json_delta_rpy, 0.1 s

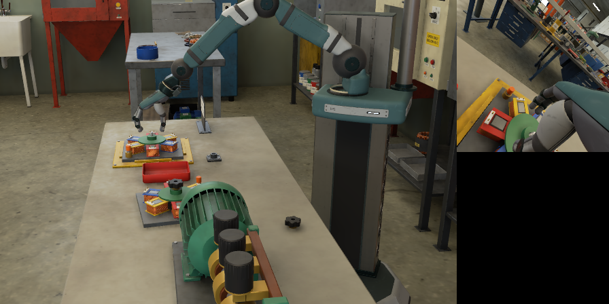R 316 -629 105, 1 0 -100, 34 -94 0, 60, tips 15 9 124, 21 84 125, 4 84 125. Base. Camera 1955 343 681, -87 -36 -33, -38 92 -1

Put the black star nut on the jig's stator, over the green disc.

{"arm": {"position": {"x": 22.3, "y": 13.7, "z": 2.7}, "rotation": {"roll": 0.1, "pitch": -0.4, "yaw": 1.6}}}
